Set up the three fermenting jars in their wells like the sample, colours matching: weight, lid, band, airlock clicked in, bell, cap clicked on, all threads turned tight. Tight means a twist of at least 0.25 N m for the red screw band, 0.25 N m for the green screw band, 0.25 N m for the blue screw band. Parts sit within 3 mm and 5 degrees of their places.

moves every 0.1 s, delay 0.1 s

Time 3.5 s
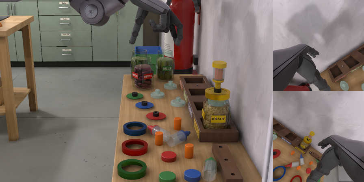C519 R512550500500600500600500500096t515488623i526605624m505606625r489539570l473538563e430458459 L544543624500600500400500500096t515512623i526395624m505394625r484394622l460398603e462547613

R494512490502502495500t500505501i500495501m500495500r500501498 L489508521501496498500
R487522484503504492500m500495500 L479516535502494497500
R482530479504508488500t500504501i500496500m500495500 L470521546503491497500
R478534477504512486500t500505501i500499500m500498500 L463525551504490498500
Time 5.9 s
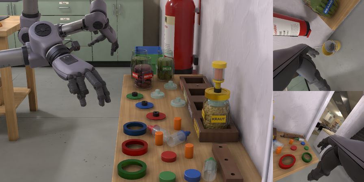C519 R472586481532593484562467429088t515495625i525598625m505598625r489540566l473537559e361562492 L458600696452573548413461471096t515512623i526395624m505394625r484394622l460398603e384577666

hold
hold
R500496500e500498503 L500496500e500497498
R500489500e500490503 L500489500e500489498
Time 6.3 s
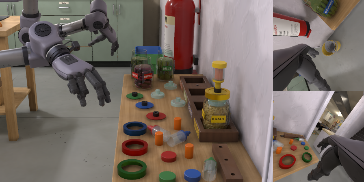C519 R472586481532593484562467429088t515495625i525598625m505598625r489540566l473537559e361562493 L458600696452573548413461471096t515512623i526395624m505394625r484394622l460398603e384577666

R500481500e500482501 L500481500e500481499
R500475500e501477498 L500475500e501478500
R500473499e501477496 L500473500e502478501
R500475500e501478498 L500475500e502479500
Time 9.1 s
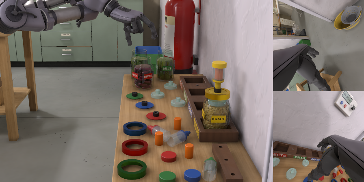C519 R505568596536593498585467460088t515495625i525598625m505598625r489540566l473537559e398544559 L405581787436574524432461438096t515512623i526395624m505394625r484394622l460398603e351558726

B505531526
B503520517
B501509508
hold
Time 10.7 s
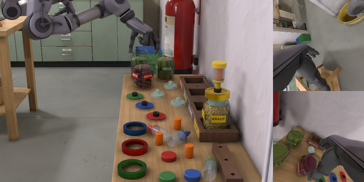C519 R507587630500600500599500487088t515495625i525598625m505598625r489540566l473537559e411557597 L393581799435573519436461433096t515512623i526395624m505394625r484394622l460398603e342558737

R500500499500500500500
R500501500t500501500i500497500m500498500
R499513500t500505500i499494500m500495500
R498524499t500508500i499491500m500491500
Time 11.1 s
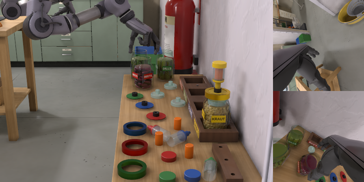C519 R507588629500600500599500487087t515495625i525597625m505598625r489540566l473537559e411557597 L393581799435573519436461433096t515512623i526395624m505394625r484394622l460398603e342558737

R498522499t500510500i499490500m500490500
R500513500t500511500i499489500m500489500
R501506500t500511500i499489500m500489500
R500502500t500510500i500500501m500501500
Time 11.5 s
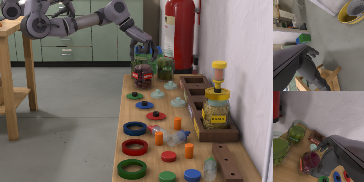C519 R507596629500600500599500487063t515508625i524585625m505586625r489540566l473537559e408558598 L393581799435574519436461433096t515512623i526395624m505394625r484394622l460398603e342558737

Rt500504500i500497500m500498500
Rt501518498i499490499m500491498r500500498l500500498
Rt502530495i499482498m500482497r500500497
Rt502534493i498480498m500481496l500500497
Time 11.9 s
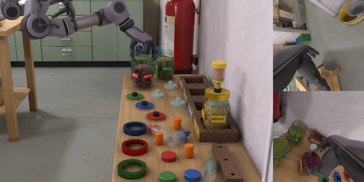C519 R506596629500600500599500487060t515510625i524585625m505585625r489540566l473537559e408558598 L393581799435573519436461433096t515512623i526395624m505394625r484394622l460398603e342558737

Rt503536492i498478497m500480495r500500497
Rr500500497l500500498
Rl500500498
R499499500r500500497l500500498
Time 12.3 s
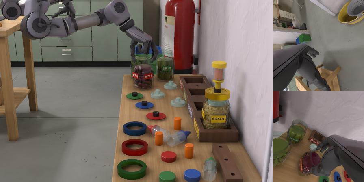C519 R507596629500600500599500487058t515511625i524584625m505584625r489540561l473537556e408558598 L393581799435574519436461433096t515512623i526395624m505394625r484394622l460398603e342558737

R499491500
R502481500500501500500r500501497l500501498
R517471499500506500500
R532466497499512500500
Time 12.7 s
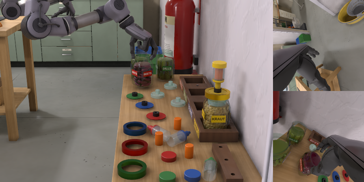C519 R507592629500600500599500485058t515510625i524583625m505584625r488541558l473538553e409558598 L392581799435573519436461433096t515512623i526395624m505394625r484394622l460398603e342558737

R546470497499515500500m500481496r500501499l500501498
R553479496500516500500
R558486496500516499500
R557491497499515499500r500501499l500501499
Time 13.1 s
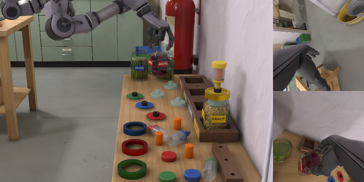C519 R526582628499600501593501464058t515510625i524583625m505584625r488542557l472539551e429559603 L393581799435573519436461433096t515512623i526395624m505394625r484394622l460398603e342558737

R556495498499514500500
R556498498500514500500
R550502498500513499500
R540505498499511499500
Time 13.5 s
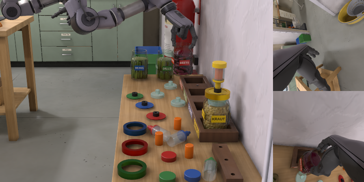C519 R549581626499600501584501446058t515510625i524583625m505584625r488543556l472540551e451555613 L393581799435573519436461433096t515512623i526395624m505394625r484394622l460398603e342558737

R526507499499509499500
R517505499500507499500
R509503500
hold
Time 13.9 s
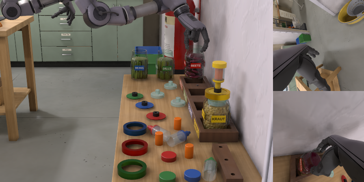C519 R559583626499600500577501436058t515510625i524583625m505584625r488543556l472540551e462551621 L393581799435573519436461433096t515512623i526395624m505394625r484394622l460398603e342558737

hold
R500498500499500500500
hold
hold
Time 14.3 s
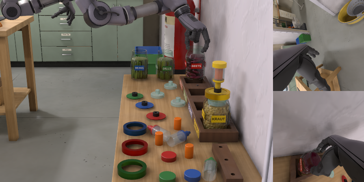C519 R560584626500600500577500436058t515510625i524583625m505584625r488543556l472540551e462551622 L392581799435573519436461433096t515512623i526395624m505394625r484394622l460398603e342558737

hold
hold
R501498500
R501498499
hold
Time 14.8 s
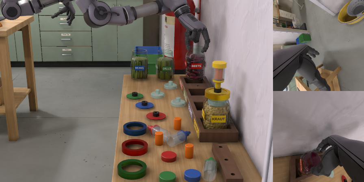C519 R560584626500600500577500436058t515510625i524583625m505584625r488543556l472540551e463550622 L392581799435573519436461433096t515512623i526395624m505394625r484394622l460398603e342558737

Rt505536492
R501497500
hold
R501500500
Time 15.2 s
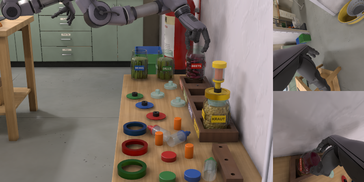C519 R560584626500600500577500436058t516510625i524583625m505583625r488543556l472540551e463550622 L392581799435573519436461433096t515512623i526395624m505394625r484394622l460398603e342558737

R501505500
R501509500
R501510500
R501510500500499499500t502537492
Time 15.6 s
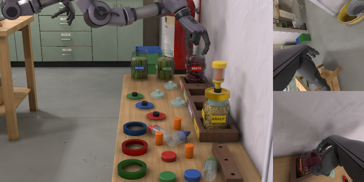C519 R560587626500600500577500436058t516510625i524583625m505583625r488543556l472540551e462551622 L392581799435573519436461433096t515512623i526395624m505394625r484394622l460398603e342558737

R500511500
R500511500
R501511500
R501508500
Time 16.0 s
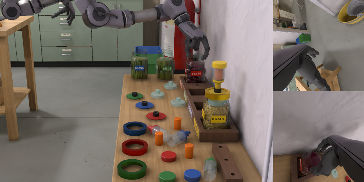C519 R560592626500600500577500437058t516510625i524583625m505583625r488543556l472540551e461551622 L392581799435573519436461433096t515512623i526395624m505394625r484394622l460398603e342558737

R501503500
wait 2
R500500499t501528495i499484498m500486497
Rt500510500i500495500m500495500
Rt500499500i500501500m500501500
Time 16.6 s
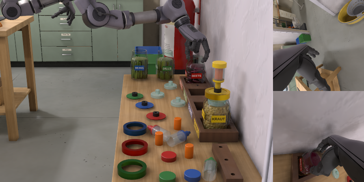C519 R560594626501600500577499437058t516510625i524583625m505583625r488543556l472540551e461551623 L393581799435573519436461433096t515512623i526395624m505394625r484394622l460398603e342558737

hold
Ri500501500m500501500
R499498500t499500500i500501500m500501500
R499488501t500497500i500502500m500503500
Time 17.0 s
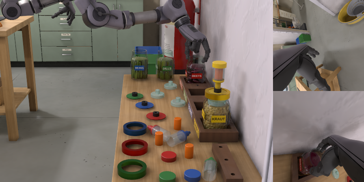C519 R560594626500600500577499437063t516508625i524586626m505585626r488543556l472540551e461551623 L393581799435573519436461433096t515512623i526395624m505394625r484394622l460398603e342558737

R497477504499499500500t500493500i501506500m500507500r500499503l500499502
R485473519498495499500t500492500i501510500m500509500r500498506l501498505
R469478537498491499500t500491500i501511500m500510500r500497507l501498507
R458489549500489500500t499492500i501508500m500508500r500499506
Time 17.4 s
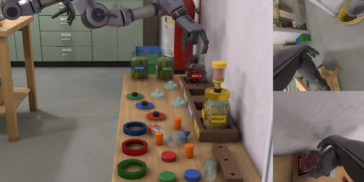C519 R556585631502600498580497440078t516501625i525594626m505594626r488541560l473538554e459552623 L393581799435574519436461433096t515512623i526395624m505394625r484394622l460398603e342558737

R456498552501489501500i500503500m500504500r500500504l500500504
R459505548502490502500t500499500i500499500r500500503
R463508543502491503500
R473509532501492502500
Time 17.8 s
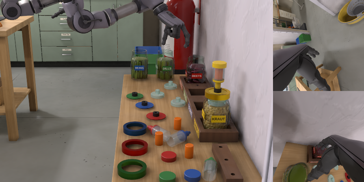C519 R541584649501600499587498451089t515495625i525599626m505599626r489540565l473538559e444558636 L393581799435573519436461433096t515512623i526395624m505394625r484394622l460398603e342558737

R482509521501494500500
R491506510500497500500
R497503503500499500500
hold
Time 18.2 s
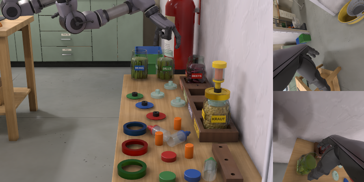C519 R532587659500600499591500459088t515496625i525598626m505599626r489540566l473538559e435559643 L393581799435573519436461433096t515512623i526395624m505394625r484394622l460398603e342558737

hold
R500513501i500499500
R500525502t500503500i500495500m500496500
R499525501t500506500i499492500m500493500
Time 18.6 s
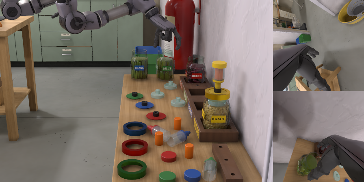C519 R532591659500600500591500459087t515496625i525597626m505599626r489540566l473538559e435559643 L393581799435574519436461433096t515512623i526395624m505394625r484394622l460398603e342558737

R499514500t500509499i499490499m500490499
R500505500t500509499i499490499m500489499
Rt500509500i499490500m500489500
Rt500509500m500489500
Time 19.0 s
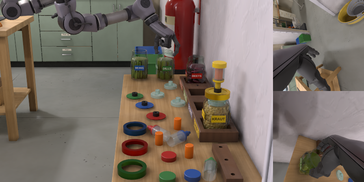C519 R532596659500600500591500459065t515506624i524585625m505587625r489540566l473538559e433560642 L393581799435573519436461433096t515512623i526395624m505394625r484394622l460398603e342558737

Rt500499500i500499500m500493500
Rt501513500i500494500m500495499r500500499l500500499
Rt502527497i499487499m500490498r500500497l500500497
Rt502538493i499482498m500484496
Ri499482497r500500497
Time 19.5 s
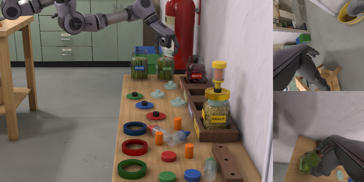C519 R532596659500600500591500459060t515508625i524582625m505584626r489540565l473538559e433560642 L393581799435573519436461433096t515512623i526395624m505394625r484394622l460398603e342558737

Rt503537492i498480497m500481495r500500497l500500498
R500498501l500500498
R500490500t505537492r500500497l500500498
R500479497r500501497l500501498
